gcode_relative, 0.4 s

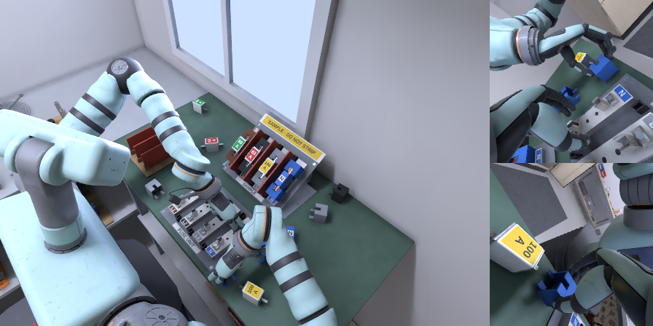R 308 -164 43, 0 29 -96, -100 0 0, 36, tips 13 12 105, 18 60 106, 4 61 106. L 396 -79 67, 13 1 -99, -14 99 -1, 42, tips 12 -12 104, 18 -67 105, 3 -67 106. Base. Camera 144 -422 803, 44 49 -76, 74 -67 0

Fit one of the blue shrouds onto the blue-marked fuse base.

T1 G91 G1 X-0.1 Y0.3 Z13.4 A0.5 B-0.2 C-1.0 S17.9
T1 M100 (thumb) 0.8 16.4 -3.0
T1 M100 (index) 0.1 -4.7 -1.9
T1 M100 (middle) 0.0 -6.4 -2.4
T2 G91 G1 X32.5 Y71.9 Z33.6 A-0.5 B2.0 C23.2 S41.2
T2 M100 (thumb) 0.6 -1.2 0.0
